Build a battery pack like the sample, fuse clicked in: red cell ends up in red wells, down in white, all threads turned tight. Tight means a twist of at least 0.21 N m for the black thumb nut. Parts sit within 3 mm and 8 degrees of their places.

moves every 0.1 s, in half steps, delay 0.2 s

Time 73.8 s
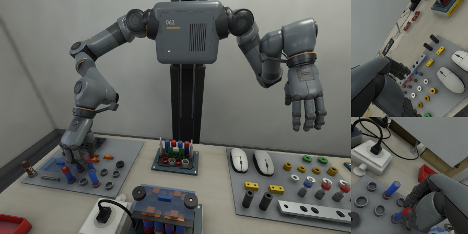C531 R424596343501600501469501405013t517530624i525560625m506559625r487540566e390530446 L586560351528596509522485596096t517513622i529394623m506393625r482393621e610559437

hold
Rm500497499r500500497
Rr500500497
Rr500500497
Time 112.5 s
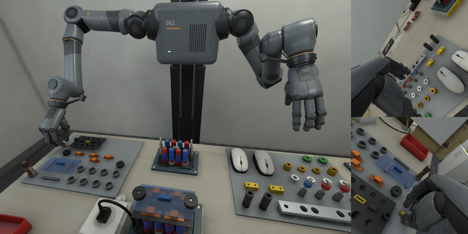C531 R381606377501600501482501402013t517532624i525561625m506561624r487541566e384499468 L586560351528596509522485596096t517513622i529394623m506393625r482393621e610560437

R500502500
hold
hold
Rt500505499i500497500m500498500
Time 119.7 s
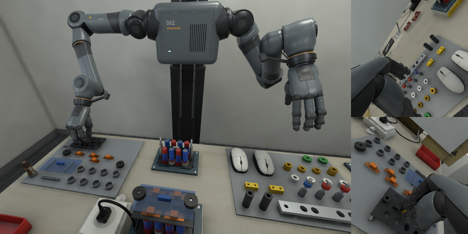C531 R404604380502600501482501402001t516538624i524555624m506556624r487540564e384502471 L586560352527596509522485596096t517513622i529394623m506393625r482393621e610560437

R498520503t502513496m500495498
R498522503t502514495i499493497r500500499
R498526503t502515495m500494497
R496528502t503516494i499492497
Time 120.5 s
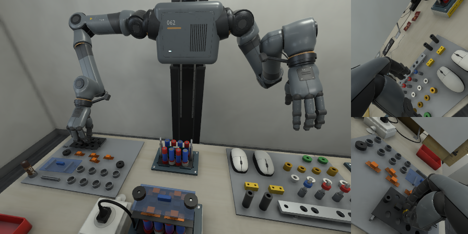C531 R405604379501600501482501402000t516538623i524555624m506555624r487541562e384503470 L586560352527596508523485596096t517513622i529394623m506393625r482393621e610560437

hold
Rt504522492i499489496m500491496r500500499
Rt503522491i499488495
Rt503523491
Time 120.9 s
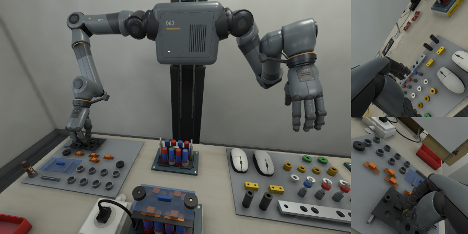C531 R404604378502600501482501402000t516539623i524555625m506555624r487541561e384502470 L586560351527596509522485596096t517513622i529394623m506393625r482393621e610560437

R499506502t504523490i499486494m500489495r500500499
R498508503t504524489m500489494 L498502499
Rt504525489i499486494
R499512502t504526488i499485494m500488494r500500499 L498500499
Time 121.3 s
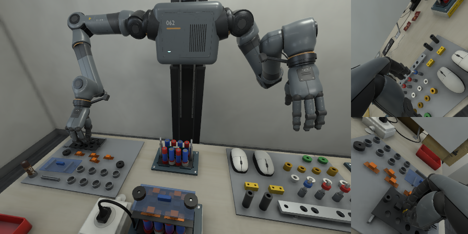C531 R404604378502600501482501402000t516539623i524555625m506555624r487541560e384502470 L586560351527596509522485596096t517513622i529394623m506393625r482393621e610560437

R499516502t504527487i499485493
R498518503t505528486i499485493
R498520503t505529486i499484493m500487493
R498524503t506530485
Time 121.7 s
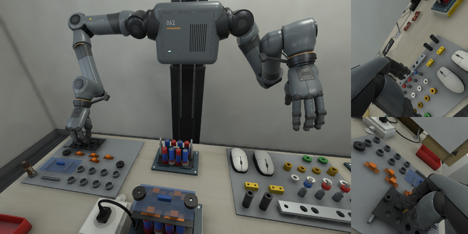C531 R404604378501600500482501402000t515539623i524555624m506555624r487541559e384503470 L586560352527596509522485596096t517513622i529394623m506393625r482393621e610560437

R498526503
R498530503t506532484i499483493m500486493r500501499
R498534503 L498502496
R497536505t506533483i499483492m500485492
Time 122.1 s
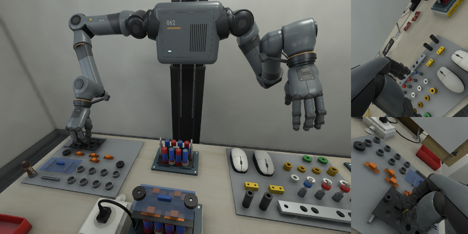C531 R404604378501600500482500402000t515539623i524554624m506555623r487542559e384504470 L586560352527596508523485596096t517513622i529394623m506393625r482393621e610560437

R497540505t507534482i499483492r500500499
R497542505t507535481i499482491m500485491 L494500494
R496506495501500498500 L494502494
Rt508537480i498481491m500484491
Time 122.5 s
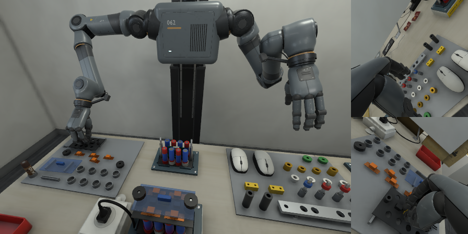C531 R405604378501600500482500402000t514539623i524554624m506554623r487542558e384505470 L586560352527596508523485596096t517513622i529394623m506393625r482393621e610560437

hold
R500506504t508538478i498480490m500483490 L500498500
hold
Rt508539477i498478489m500481489r500501499 L497500498
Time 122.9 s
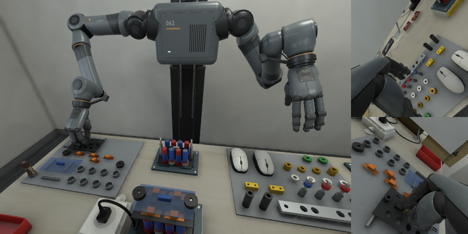C531 R404604377502600500482500402000t515540623i524555625m506555624r487542558e384504470 L586560352527596509522485596096t517513622i529394623m506393625r482393621e610560437

hold
R498508503502502501500
R498510503
R496512502
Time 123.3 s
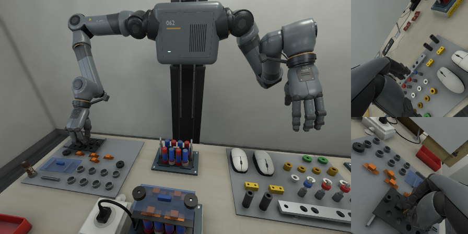C531 R404604377501600500482500402000t514541622i524554624m506555624r486543557e384504470 L586560351527596509522485596096t517513622i529394623m506393625r482393621e610560437

R496514502
R496518502
R496522502
R496524502
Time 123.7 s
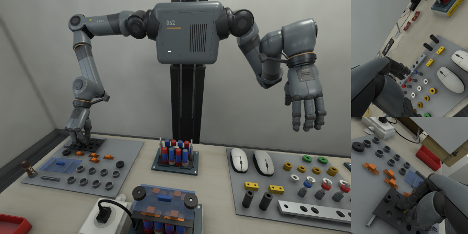C531 R405604377501600500482500402000t514541622i524553624m506555624r486543557e384505470 L586560352527596509522485596096t517513622i529394623m506393625r482393621e610560437

R495528504 L498502496
R495530501 L498502496
R495534501 L498500496
R493536503
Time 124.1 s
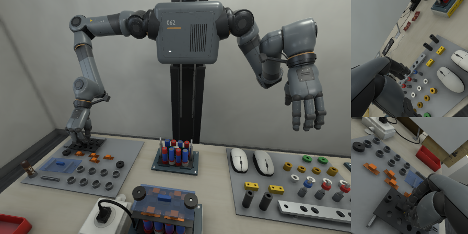C531 R405604377501600500482500402000t513541622i524550623m506555624r486543557e384506470 L586560352527596508523485596096t517513622i529394623m506393625r482393621e610560437

R493540503
R493542503
R492546505
R494506494501500498500 B500500500
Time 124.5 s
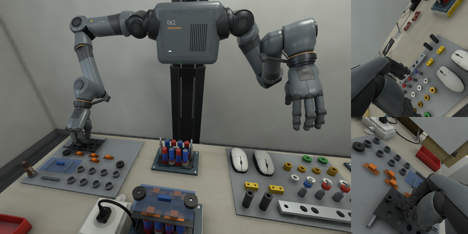C531 R405604377500600499482499402000t513541622i524550623m506555624r486543557e384506470 L587560352527596508523485596096t517513622i529394623m506393625r482393621e610560437

R494508494
hold
hold
Rm500478487
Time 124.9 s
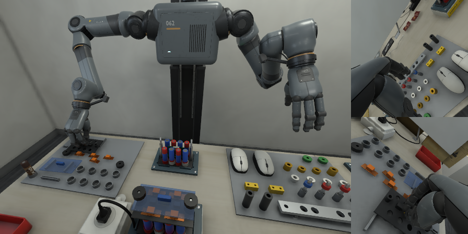C531 R404605375501600500482500402000t513543622i524551624m506557625r486543557e384505470 L586561351528596509522485596096t517513622i529394623m506393625r482393621e610560437

L498500499
R498502503t505519491i499490495m500488494
R499494502t500501500i500501500m500499500
R498486499t500499500m500501500
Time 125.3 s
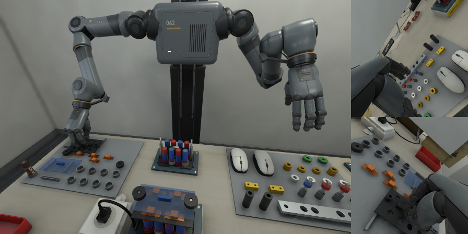C531 R404604376501600500482500402000t513543622i524551624m506557625r486543557e384505470 L586560351528596509522485596096t517513622i529394623m506393625r482393621e610560437

R499478497t500499500i500502500m500501500
R500476500t500499499i500502500m500502499
R502476501t500498499i500503500m500502499
R500480500t502493500i501507500m500505499r500499504
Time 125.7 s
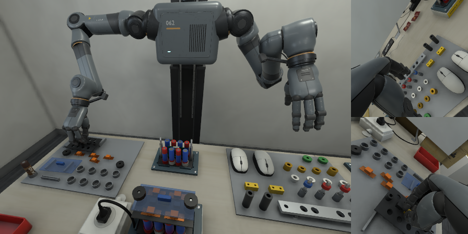C531 R404601376501600500482500402000t513540622i524554624m506560625r486543557e384501469 L586560351528596509523485596096t517513622i529394623m506393625r482393621e610560437

R500486500t503493502i501508501m500503500r500499505
R501492498i501508501r500499505
Rt502497501i501507501r500499505
Rr500499504
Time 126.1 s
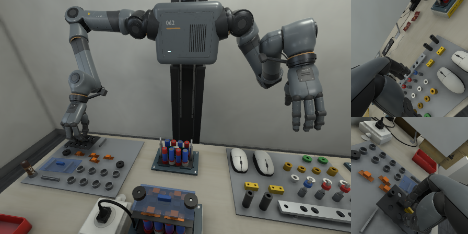C531 R404597376501600500482500402013t515533623i525561624m506564625r487542561e384496469 L586560351528596509523485596096t517513622i529394623m506393625r482393621e610560437

Rt501499500m500498499r500499504
Rm500497499
Ri500502501
Ri500501501
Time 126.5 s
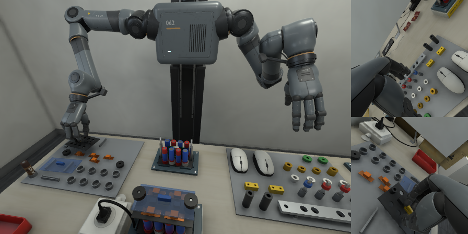C531 R404597376501600500482500402016t517532623i525564624m506565625r487541566e384496469 L586560351528596509523485596096t517513622i529394623m506393625r482393621e610560437

R500500504500498500500m500496499
R500502516500492500500
R499502525499488502500i500501500m500496498
R500502528500486500500
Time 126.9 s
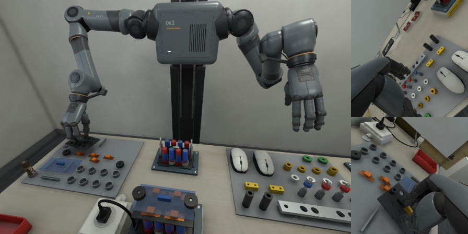C531 R404598377501600500484500401015t517532623i525563625m506564625r487541566e384495469 L586560351528596509523485596096t517513622i529394623m506393625r482393621e610560437

R503506530500484500500i500501500
R504508528500484500500
R501510526500484500500
R500514519501484498500i500502501
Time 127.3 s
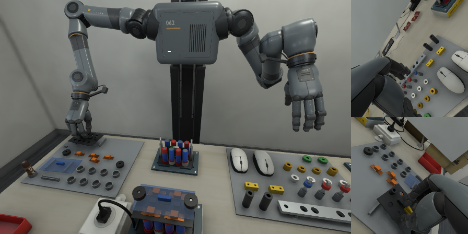C531 R404599383500600500496500400014t517532623i525562624m506563624r487541566e385491471 L586560351528596509523485596096t517513622i529394623m506393625r482393621e610560437

R502516513501488498500
R501510505500494500500
Rm500498500
hold
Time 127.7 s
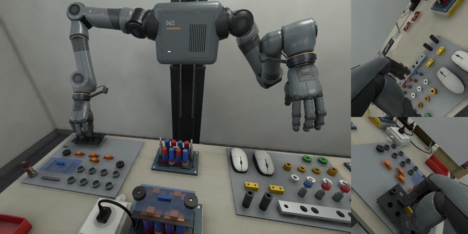C531 R404601386501600500504500400014t517532623i525562625m506563624r487541566e385493474 L586560351528596509523485596096t517513622i529394623m506393625r482393621e610560437

hold
Ri500501500
R499504497t500504500i500495500m500499499
R500510496
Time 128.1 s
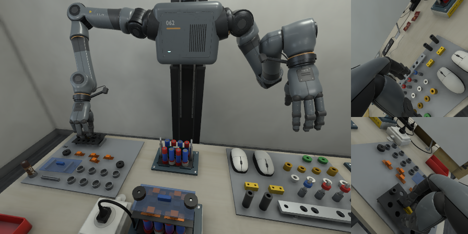C531 R404601387501600500504500400014t517532623i525562625m506563625r487541566e385493474 L586560351528596509523485596096t517513622i529394623m506393625r482393621e610560437

R501510494t500504500i500495500
R500508496t500504500i499495500m500501500
Ri499495500
Rt500504500i500495500
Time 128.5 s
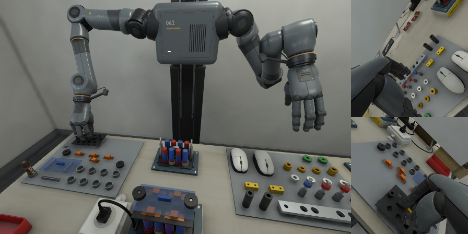C531 R404603385501600500504500400006t517536623i524556625m506562624r487541566e385495473 L586560351528596509523485596096t517513622i529394623m506393625r482393621e610560437

R500500500t500504500
Rt500504500
Rt500502499i500497499m500499500
Rt501507497i499494498m500497499r500500498
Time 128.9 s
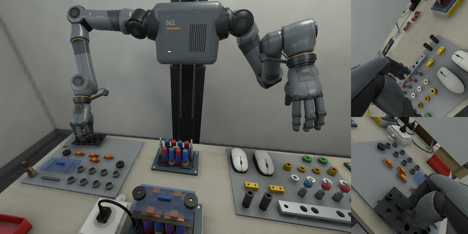C531 R404603385501600500505500400002t517540624i524553625m506563624r487541566e385496473 L586560351528596509523485596096t517513622i529394623m506393625r482393621e610560437

Rt502513495i499491497m500494498r500500497
R503500499500506500500t502514495i499490496m500494498
R505500499500514500500r500500497
R504502500t502513495i499490496m500497499r500500497
Rm500496499
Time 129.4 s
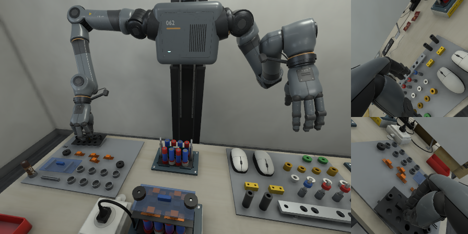C531 R405603385501600500501500400000t517542623i524551625m506559623r487541564e385496473 L586560351528596509523485596096t517513622i529394623m506393625r482393621e610560437

R502502501r500500497
R500504500
R500506500
R500500500i499492497r500501497
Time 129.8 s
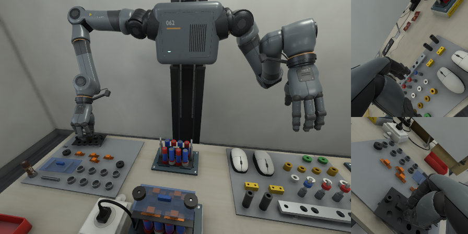C531 R405604385501600500498500400000t516542623i524551625m506559623r487541560e385497473 L586560351528596509523485596096t517513622i529394623m506393625r482393621e610560437

hold
hold
hold
hold
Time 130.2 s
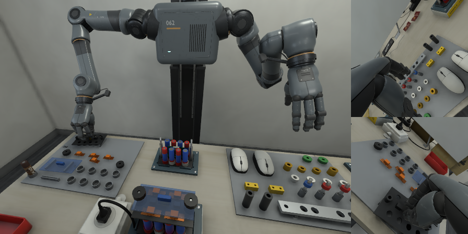C531 R405604385501600500498500400000t516542623i524551625m506559623r487542557e385496473 L586560351528596509523485596096t517513622i529394623m506393625r482393621e610560437

hold
R499500502500500493500
R497500501500500488500
R497502501499502486500
R497502501499502483500
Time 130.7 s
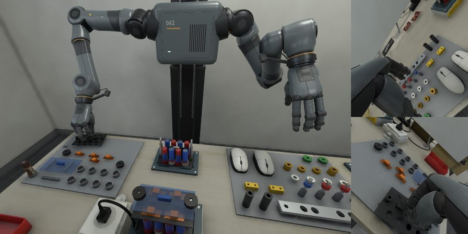C531 R405604385504600500498500400000t516542623i524551625m506559623r487542557e385497473 L586560351528596509523485596096t517513622i529394623m506393625r482393621e610560437

R496502500500500481500
R496502500500500481500
R497500501500500481500
R497502501500500481500
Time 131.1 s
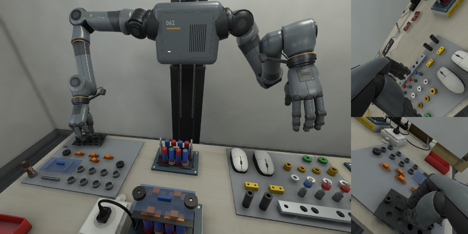C531 R405604385516599499498500400000t517542623i524551625m506559623r487542557e385498475 L586560351528596509523485596096t517513622i529394623m506393625r482393621e610560437

R497502501499500483500
R499504502499500483500
R499504502499500486500
R499502502500500488500
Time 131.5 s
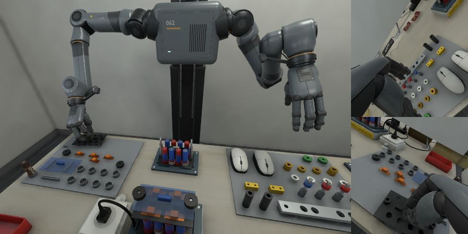C531 R405603385529596499497499400000t517542623i524550625m506559623r487542557e385500476 L586560351528596509523485596096t517513622i529394623m506393625r482393621e610560437

R500502500
hold
Rm500496498r500501499
hold
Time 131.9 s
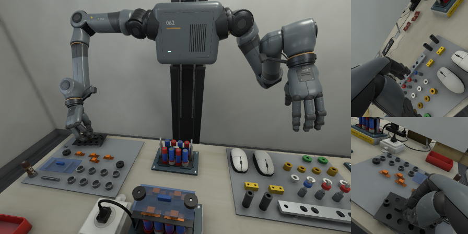C531 R405603385534594498497499400000t517542623i524550625m506559623r487542557e385501476 L586560351528596509523485596096t517513622i529394623m506393625r482393621e610560437

hold
R499504502500500496500
R499504502499500490500
R499504502498500487500
R499504502499500486500
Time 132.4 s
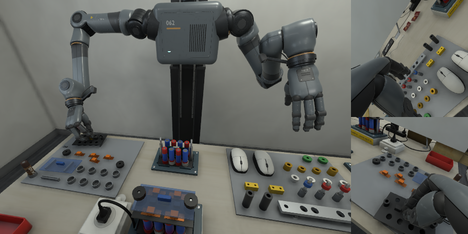C531 R405603385536593498497499400000t517542623i524550625m506559623r486543556e385501476 L586560351527596509523485596096t517513622i529394623m506393625r482393621e610560437

R499504502500500484500
R500506500500500484500
R500504500501500487500i500494498
R499506502500500488500
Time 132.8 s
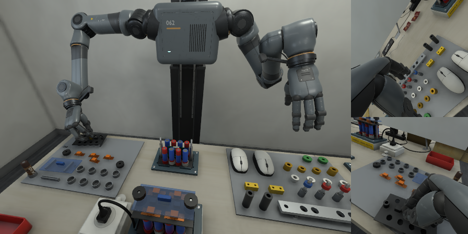C531 R405603385545589498497499400000t517542623i524549624m506559622r486543556e385503475 L586560351527596509523485596096t517513622i529394623m506393625r482393621e610560437

R499506502501500491500
R499506502501500494500
hold
Rt504514495m500495499
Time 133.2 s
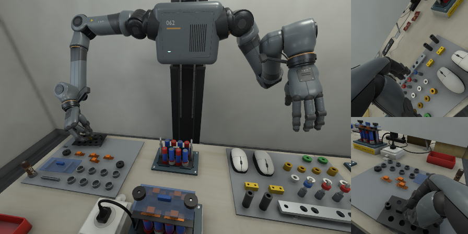C531 R405603385551586498497499400000t516542622i524549624m506559622r486543556e385504475 L586560351527596509523485596096t517513622i529394623m506393625r482393621e610560437

hold
hold
R499502502t502507498i500498499m500497499
R499500502t500499500i500501500m500499500
R500498500m500501500
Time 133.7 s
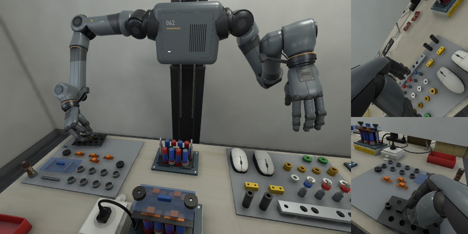C531 R405603385552585498497499400000t516543623i524549624m506559623r486543556e385504475 L586560351527596509523485596096t517513622i529394623m506393625r482393621e610560437

R500498500t500498500i500501501m500502500
R500494500t500498500i500502501m500502500
R500490500t500497500i500503501m500503500
R502486501501500510500t500491500i501512500m500509501r500499504
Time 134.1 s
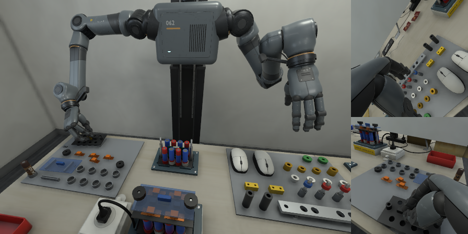C531 R405602385552585498497499400000t516540623i524551625m506561623r486543556e385503475 L586560351528596509523485596096t517513622i529394623m506393625r482393621e610560437

R503484499502500520500t501489500m500511501r500499505
R503484499502500524500t501490500i501514500m500508501r500499505
R503488499502500527500i501509500m500503501r500499506
R501490498503500530500m500499501r500499505
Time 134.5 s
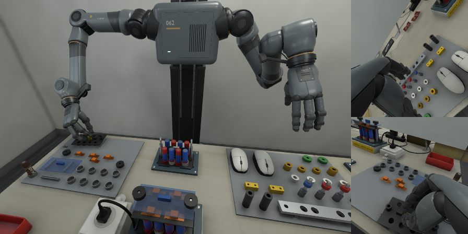C531 R404599385541591499497500400020t517530623i525562625m506571624r487542560e385497475 L586560351528596509523485596096t517513622i529394623m506393625r482393621e610560437

R499492497503500530500i500502499m500497500r500499505
R497494498501500529500m500496500
R497494498501498529500t500499501
R497494498501498529500
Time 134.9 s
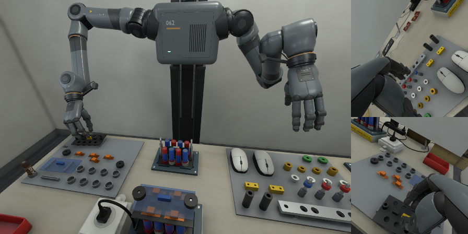C531 R403598385520598500497501400024t517527623i525567625m506569624r487540566e385492474 L586560351528596509523485596096t517513622i529394623m506393625r482393621e610560437

R497496498502500527500
R498498499501500517500
hold
hold
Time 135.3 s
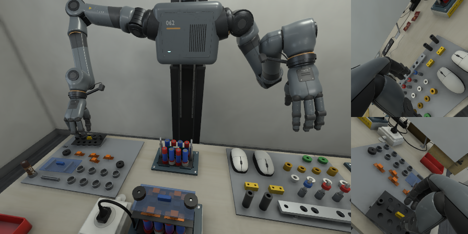C531 R402597384501600501498501400025t517526624i525567624m506567624r487540567e386489472 L586560351528596509523485596096t517513622i529394623m506393625r482393621e610560437

R500502500500502500500t500504500i500498500m500498500
R502504501500504500500t500506500i500496500m500495500
R503506499500504500500i500496500
R503506499t500506500i500496500m500495500
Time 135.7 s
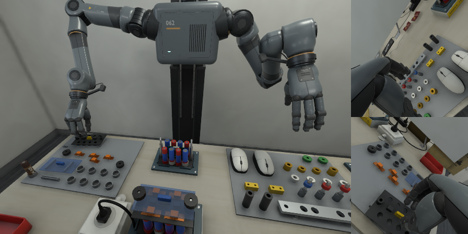C531 R402598385501600501496501400020t517529624i525566624m506566624r487540567e385489472 L586560351528596509523485596096t517513622i529394623m506393625r482393621e610560437

R502506501t500505500i500496500m500495500
R502506501t500505500i500496500m500495500
R502506501t500506500i500495500m500495500
Rt500505500i500495500m500495500
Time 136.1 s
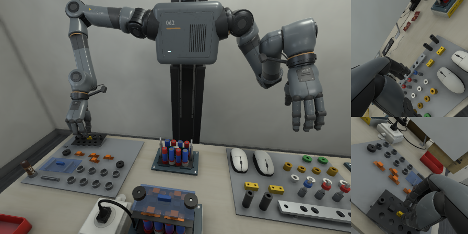C531 R403599385501600501496501400008t517536624i525561625m506559625r487540567e385491472 L586560351528596509523485596096t517513622i529394623m506393625r482393621e610560437

R502502501t500505500i500495500m500495500
R500502500i500495500m500495500
R500502500i500495500
Rt501511496i500495498m500495498r500500499
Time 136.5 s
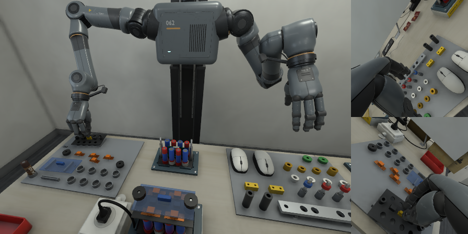C531 R403600385501600501496501400000t517541624i524555625m506553625r487540567e385492472 L586560351528596509523485596096t517513622i529394623m506393625r482393621e610560437

Rt502521491i499490496m500491495r500500497
Rt503522490i499490495m500490494
Rt503521491i499489496r500500497
Rt502512495i499493497m500495497r500500497
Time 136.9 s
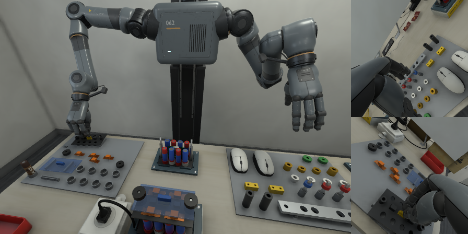C531 R403600385501600501496501400000t516545623i524553624m506550624r487540564e385492472 L586560351528596509523485596096t517513622i529394623m506393625r482393621e610560437

Rt501504498i500498499m500499500r500500497
R501500503t500500499i500500499m500501500r500500497
R502500504r500500497
R502502504i500499500r500501498
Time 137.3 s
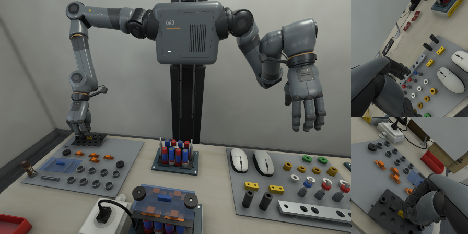C531 R403600385501600501496501400000t516544623i524554624m506551624r487540561e385492472 L586560351528596509523485596096t517513622i529394623m506393625r482393621e610560437

R502504501r500501500
Rm500499500r500501501
R500504500
Rr500500501
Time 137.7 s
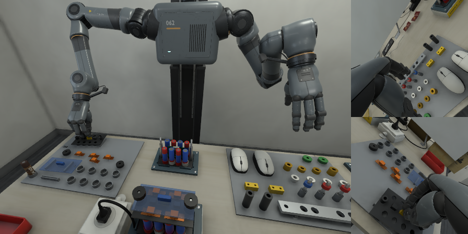C531 R403601385501600501495501400000t516543622i524554625m506552624r487541560e385493473 L586560351528596509523485596096t517513622i529394623m506393625r482393621e610560437

R500502500
R500504500
R500504500i500498499
R500504500
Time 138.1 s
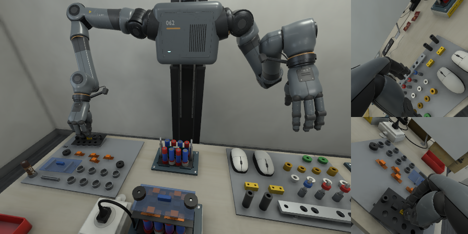C531 R403601385501600501496501400000t516543623i524554625m506551624r487541561e385494473 L586560351528596509523485596096t517513622i529394623m506393625r482393621e610560437

R499506502
R501506503
R500500500
R499500502
